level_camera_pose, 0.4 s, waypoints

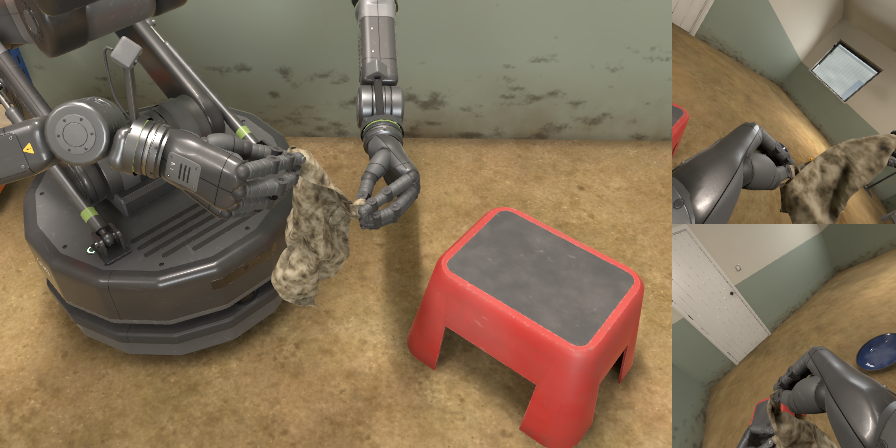R -65 500 599, 81 34 47, 50 0 -87, 0, tips 15 41 125, 21 51 126, 6 49 126, -12 47 122, -28 49 109. L 21 652 676, -58 14 -80, -81 0 59, 0, tips 15 -42 125, 22 -50 126, 6 -50 126, -12 -47 122, -27 -49 109. Camera 1103, -2 71 71, 100 3 0
R484625400581534547550500413000t500500500i500500500m500500500r500500500l500500500 L505663419442514420419500559000t500500500i500500500m500500500r500500500l500500500

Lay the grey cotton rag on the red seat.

Rt506545473i497473487m499487492l500501500 L505664419441514420419500559000t507457473i496526486m499513492
